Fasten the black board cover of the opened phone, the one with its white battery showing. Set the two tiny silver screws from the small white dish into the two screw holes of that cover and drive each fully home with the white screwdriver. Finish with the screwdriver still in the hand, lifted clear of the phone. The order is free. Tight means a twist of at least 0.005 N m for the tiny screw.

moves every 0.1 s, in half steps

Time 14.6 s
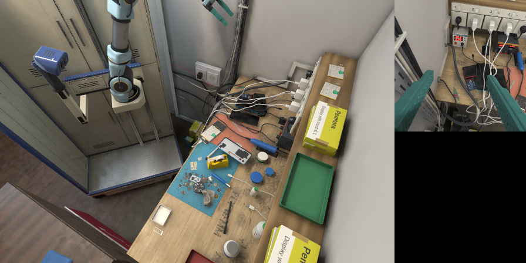C555 R536638509574561470460503408080e428585465

R496500502
hold
Re513502488
R499502501e522504482
Re522506482
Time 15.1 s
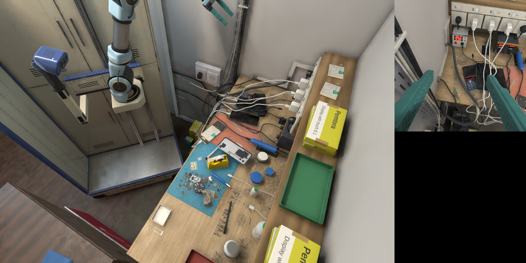C555 R536638509573561470460503408080e430585463

Re520506480
Re524508479
Re526508477
Re527510476
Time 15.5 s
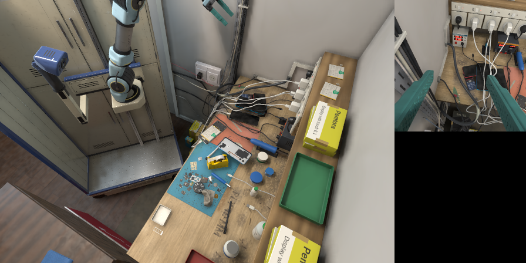C555 R536638509574561470461503408080e435587459

R497500500500500500460e527510476
R498504490501500499460e510504477
R497508476503498497460
R499518451504496498460
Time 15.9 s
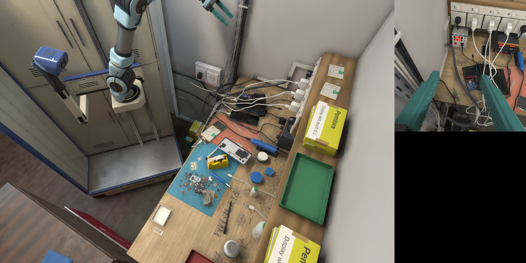C555 R536639506574560471461504408057e436587454

R499526426507496498460
R499536405510496495462
R498540394512494495500
R499542390511492497500
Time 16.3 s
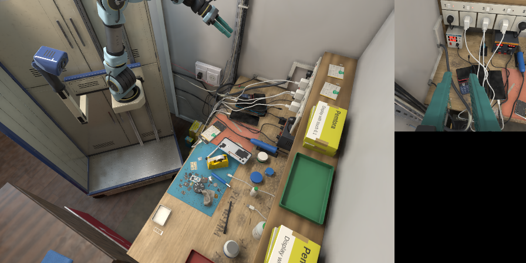C555 R537646486577560478465511407021e417581451

R501542388511492497500
R501542388512492495500
R500538395511494494500
R498528424508496497500
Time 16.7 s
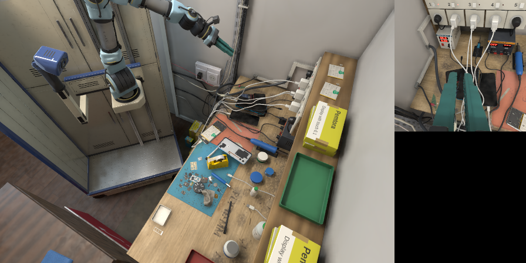C555 R537655461580559487470520407010e406580457

R498518458504496498500
R499512475501498499500
R500508476501500499500
R499508477503498500500
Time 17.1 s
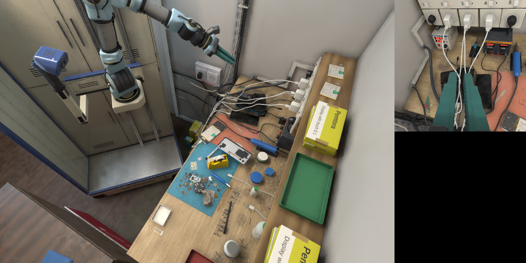C555 R538658453581558490472523407010e407580456

R497510476503498500500
R499510475503498497500
R499508477
R499508477503500497500
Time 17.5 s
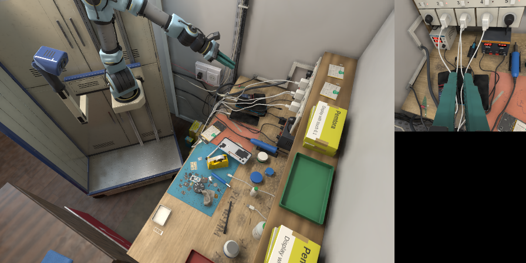C555 R538660448581558493474525407010e408580454

R497508479
R498508482e506500478
R498506485501498496500e505500470
R499506480e504502463
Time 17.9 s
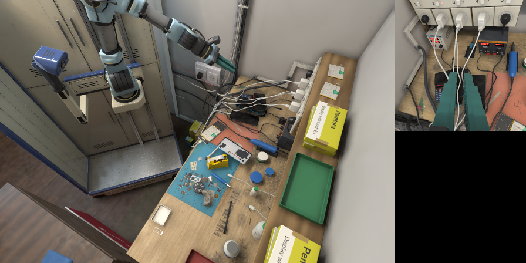C555 R538663444581558493474526407010e409580451

R498504482503498497500e502502462
R498504482503498497500e502502462
R498506482501498499500e502504464
R498508485501498499500e502504467
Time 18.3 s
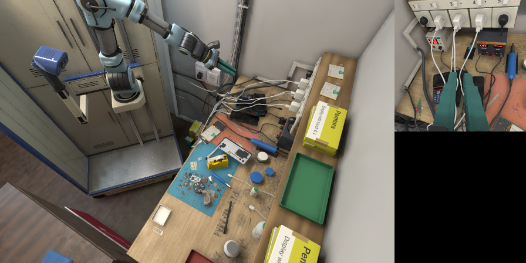C555 R538664439582557495476528407010e409581443

R498506485e501504469
R496506483503498500500e501504469
R496506483e501506469
R498506485501500499500
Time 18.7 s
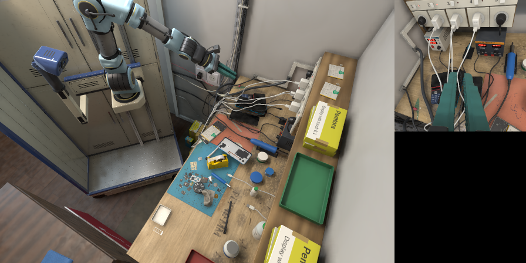C555 R538665435582557497477529407010e409582436

R498506485501500499500
R499518453504496498500
R501534412508494497500
R499544390511494494500
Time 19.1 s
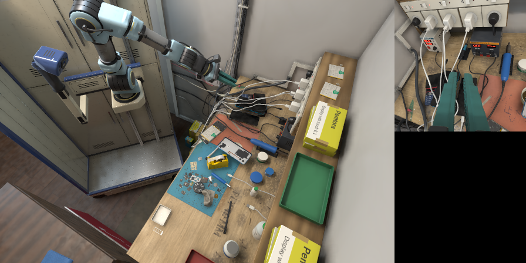C555 R539669424583556501479533408010e409587418

R499544387511494494500
R499544387511492497500
R499544390511492497500
R490542397508496500500
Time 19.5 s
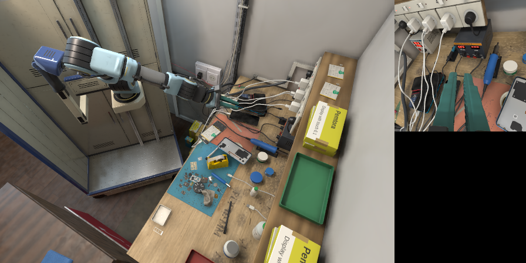C555 R539679399585552511486542410010e405605387

R476540406507498504500
R460538422503500508500
R444538431501502514500
R436534440498502520500
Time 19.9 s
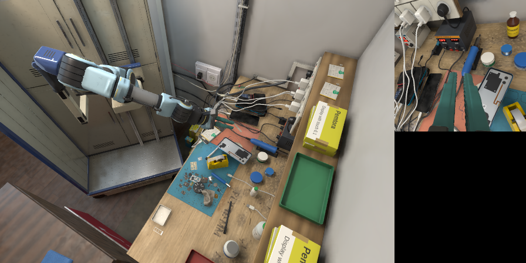C555 R531688380581557513483543412010e400610381

R430534443498504523500e492472527
R430534446498504523500e494474527
R429534445497504521500e502476528
R430534446497504521500e509476526
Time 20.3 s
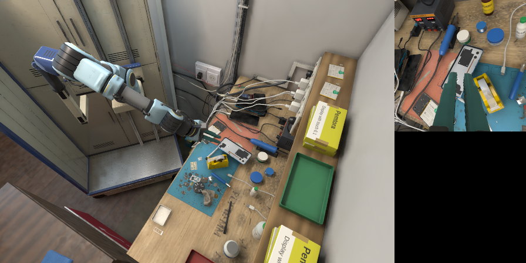C555 R516695367571570510474539412010e398605387

R429534445498504523500e514480523
R429534445498504523500e521484521
R429536447498504523500e525486520
R430534446497504521500e529490515
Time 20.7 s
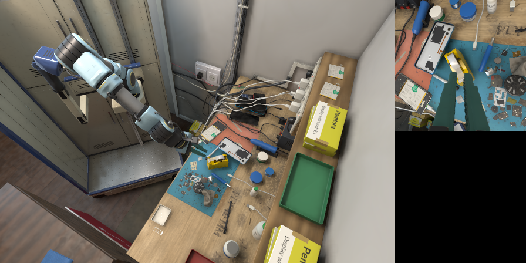C555 R501703355558581507465533412010e402601392

R429534445497504521500e532494512
R429536445498504523500e536498508
R427536446498504523500e538502502
R427534446497504524500e541504499
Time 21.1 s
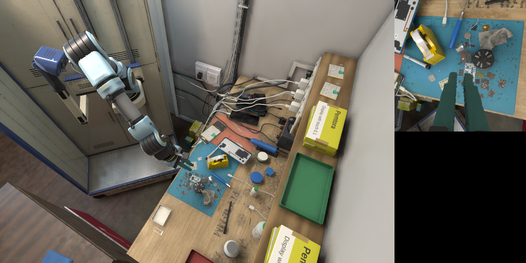C555 R485711342545589505458526413010e409601393

R429534445497504524500e544508496
R430536446497504521500e545514492
R427538446497504521500e545520489
R427536446497504521500e546524487
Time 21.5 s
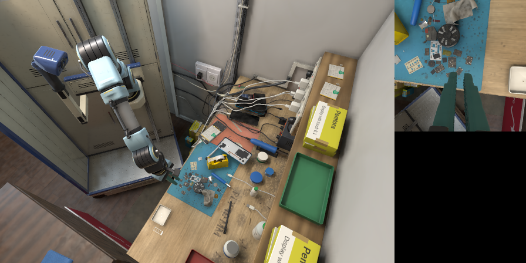C555 R470718330529596502452517414010e418603392

R429534445498504523500e544528483
R429534445498504523500e543534479
R429536445496506523500e543538476
R435532450497504521500e538538478
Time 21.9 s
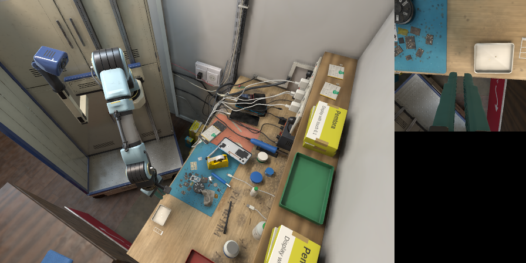C555 R454726317513599500446507416010e427610387

R442528457498502517500e536538478
R456522466498502514500e530532484
R470514479498502509500e524522492
R484506491499502504500
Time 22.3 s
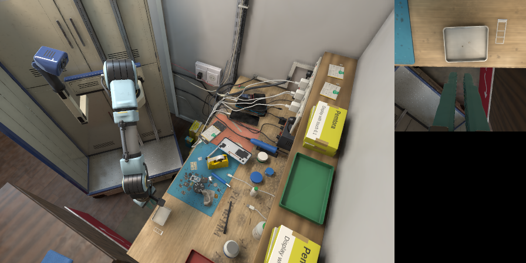C555 R445731310502600499445501417010e433617384

R494502498
hold
hold
hold
hold
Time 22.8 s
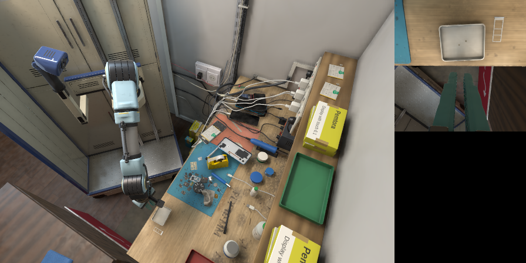C555 R444731309501600499444500417010e434618384

hold
R497500503
hold
hold
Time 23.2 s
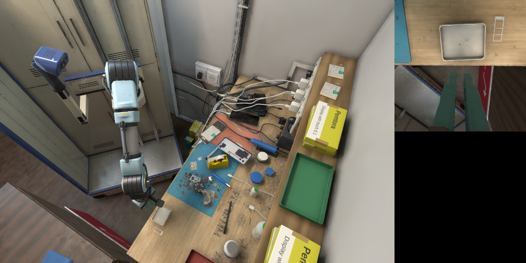C555 R444731309501600499444500417010e434617384

R504502496
R513506488e519518493
R524512479e533532490
R534516474e538542488
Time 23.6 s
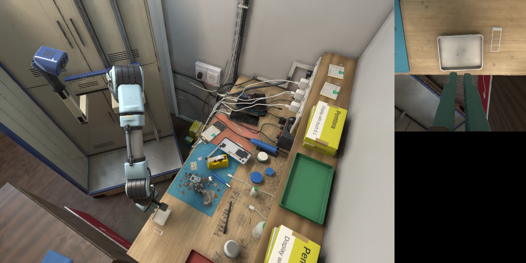C555 R448733306501600499444500417010e438621382

R535520470e537548485
R532520473e536546487
R523522480e532540491
R515524489e528534496
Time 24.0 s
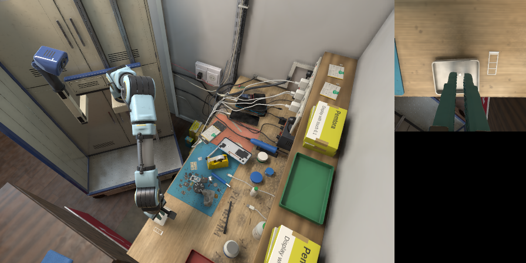C555 R455738300501600499444500417010e445631380

R505520497e520524499
R501516499e514516502
R497510500e513512501
R499506501e510508504
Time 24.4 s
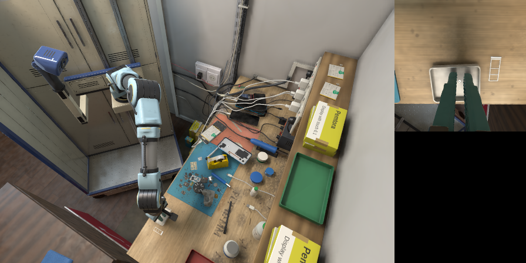C555 R456740300502600499444500417010e449635380

hold
hold
hold
hold
R497498500e509508502
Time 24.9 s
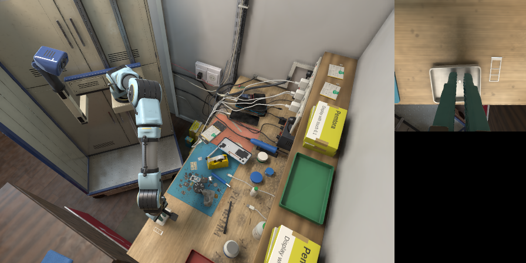C555 R456741300502600499444500417010e450635380

hold
hold
hold
R500500500
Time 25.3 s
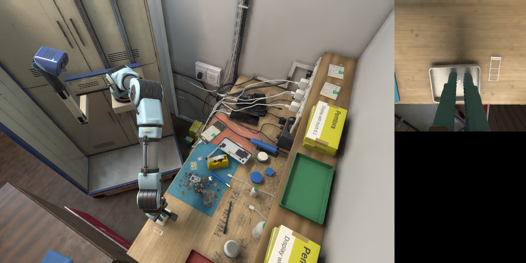C555 R456741300502600499444500417010e451636380

hold
R499502501
hold
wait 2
R499500501500500500497
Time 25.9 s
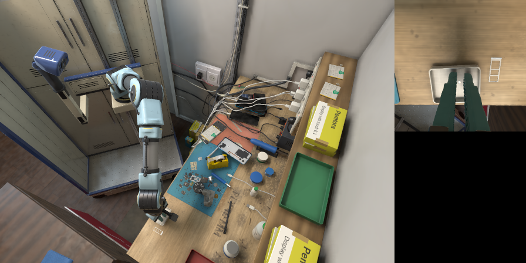C555 R456741300502600499444500417010e451636380

hold
R499500501500500500497
hold
hold
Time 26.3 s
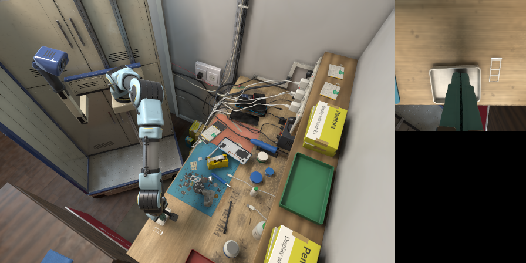C555 R456741300501600499444500417000e451636380

hold
R499492501
R499484501
R502472507498498496500
R509462516498494493500
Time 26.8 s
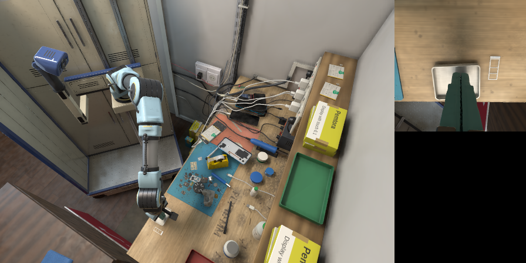C555 R456737300503600499445500417000e450634381

R525456533499490486500
R538458550499484477500
R549462568498478469500
R560468580498476463509
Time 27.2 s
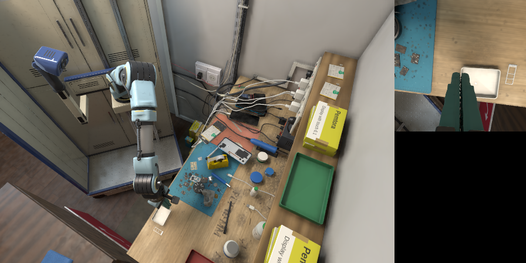C555 R465728311519598499456507411001e446620389

R566470585498474460500
R564470587498472460500
R563470586499472462500
R562474587501474460500
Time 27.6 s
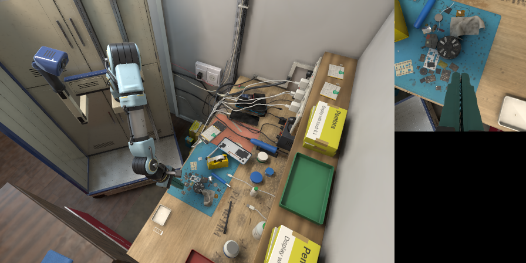C555 R480722330546589503479515403001e435608395

R555486589499474459500
R545496588498474460500
R538508587498472460500
R531518589498472460500
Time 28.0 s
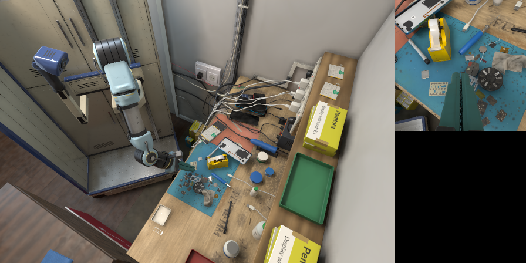C555 R491720349568572513503515401001e427605393

R526524591499474462500
R525526589499474462500
R523526588498474460500e488552441
R522526589498474463500
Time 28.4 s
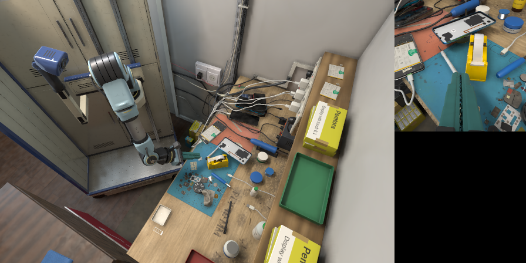C555 R497726368582550527526509404001e423613383

R520528580498476466500
R517532566498480472500
R510534546499486480500
R504536528499492489500e502552467
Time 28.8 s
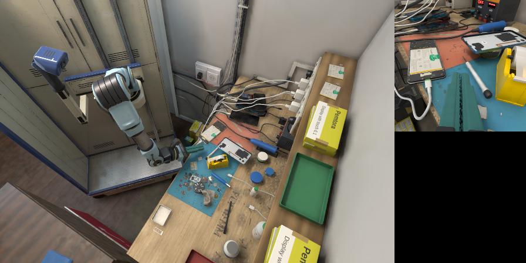C555 R501733383586533539541501409001e425626373

R501534514500496494500e474546463
R499526504e448542462
R499516499e455530473
R497510500e475518486
